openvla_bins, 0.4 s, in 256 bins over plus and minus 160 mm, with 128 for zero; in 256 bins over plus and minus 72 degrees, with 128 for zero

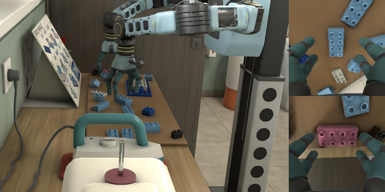R -150 -117 1842, -6 95 32, -99 -3 -9, 76, tips 18 -46 131, 19 46 131, -19 46 131, -19 -46 131. L -75 -19 1476, -6 95 31, -73 17 -66, 76, tips 18 46 131, 19 -46 131, -19 -45 131, -19 46 131. Base. Camera 506, 6 -95 -31

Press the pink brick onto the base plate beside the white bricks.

128 128 128 128 128 128 113 128 135 128 128 122 128 128 116 128 128 140 128 128 128 128 128 128 128 173 128 128 128 128 128 128 128 128 128 128 128 128 128 128 128
